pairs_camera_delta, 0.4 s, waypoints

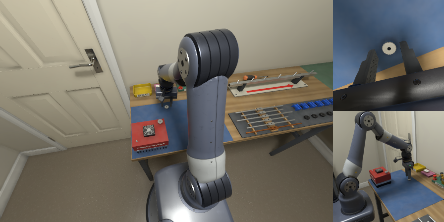R 0 -39 758, 0 60 80, -100 1 0, 39. Base. Camera 624, 0 -60 -80

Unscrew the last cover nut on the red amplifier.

position x=-10 y=+12 z=-69 rotation rx=+0.1 ry=+30.1 rz=+39.6 | base forward=+0 left=+0 turn_left=+0.0
